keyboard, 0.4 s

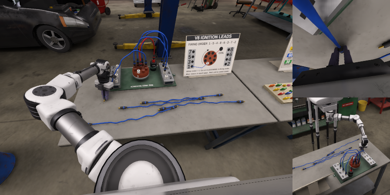R -285 592 466, -12 94 -33, 93 -1 -37, 15. Base. Head -6 52. Camera 612, 0 79 62, 100 0 0

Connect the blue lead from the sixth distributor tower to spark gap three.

> d5 r42 w15 i8 l3 x15
